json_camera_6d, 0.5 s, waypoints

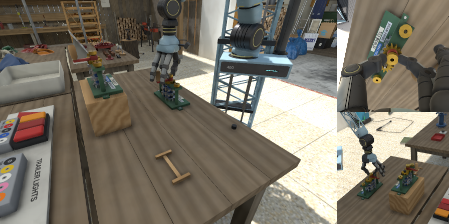R 8 -192 849, 2 85 52, -60 42 -68, 21, tips 0 -25 175, 30 97 175, 0 19 178, -30 99 175. Base. Camera 436, -2 -85 -52
{"arm": {"position": [0.008, -0.192, 0.849], "rotation": [0.802, 0.299, -0.517, -0.597, 0.424, -0.680], "gripper": 0.021, "thumb": [0.000, -0.025, 0.175], "index": [0.030, 0.097, 0.175], "middle": [0.000, 0.019, 0.178], "ring": [-0.030, 0.099, 0.175]}, "base": [0.000, 0.000, 0.000]}

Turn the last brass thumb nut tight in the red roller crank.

{"arm": {"position": [0.009, -0.194, 0.850], "rotation": [0.848, 0.261, -0.462, -0.530, 0.451, -0.718], "gripper": 0.023, "thumb": [0.000, -0.026, 0.175], "index": [0.030, 0.096, 0.175], "middle": [0.000, 0.020, 0.178], "ring": [-0.030, 0.099, 0.175]}, "base": [0.000, 0.000, 0.000]}
